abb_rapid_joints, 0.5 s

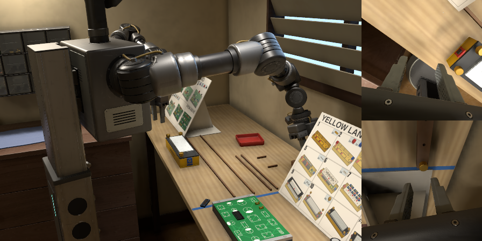R joints 99 15 -136 63 -69 10 -133, 647 -351 866, 5 -37 -93, 100 4 4, 30. L joints 102 47 -118 136 -71 -8 8, 369 303 881, 0 0 -100, 21 -98 0, 47. Torso joints 717. Base. Camera -287 -1177 1415, 44 84 -32, 88 -48 -6
T_ROB_R: MoveAbsJ [98.8,14.7,-135.7,63.0,-68.8,10.2,-133.2], vmax, fine, tool0;
T_ROB_R: g_MoveTo 30.3;
T_ROB_L: MoveAbsJ [102.1,47.4,-118.0,136.5,-70.9,-7.9,7.7], vmax, fine, tool0;
T_ROB_L: g_MoveTo 46.9;
Set_torso [717.1];
Set_base [0.0,0.0,0.0];

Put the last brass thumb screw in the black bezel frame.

T_ROB_R: MoveAbsJ [96.9,14.2,-135.7,58.5,-68.8,10.0,-142.4], vmax, fine, tool0;
T_ROB_L: MoveAbsJ [101.9,47.4,-118.1,136.4,-70.9,-8.0,7.7], vmax, fine, tool0;
